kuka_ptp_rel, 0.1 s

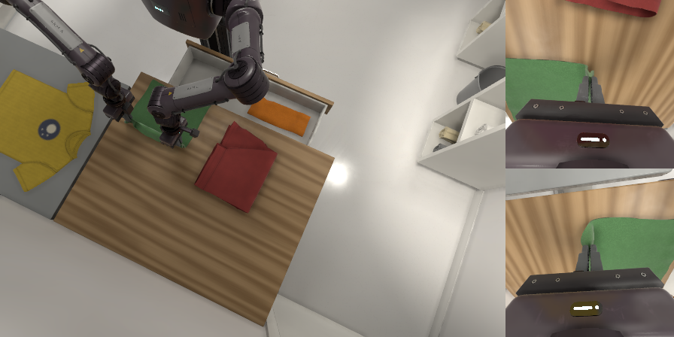R joints 114 22 -126 108 -57 4 84, 470 -88 932, 15 0 -99, -99 1 -15, 3. L joints 110 30 -126 109 -58 0 75, 476 129 919, 15 0 -99, 99 -1 15, 4. Torso joints 754. Base. Camera 651 517 2011, -18 -8 -98, -41 91 0

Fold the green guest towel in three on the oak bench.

R: PTP_REL {A1 -0.26, A2 -0.22, A3 -0.83, A4 3.47, A5 0.50, A6 -6.58, A7 2.97}
R: GRIP(1.0)
L: PTP_REL {A1 -0.41, A2 0.91, A3 -0.90, A4 3.56, A5 1.21, A6 -6.63, A7 1.72}
L: GRIP(2.5)
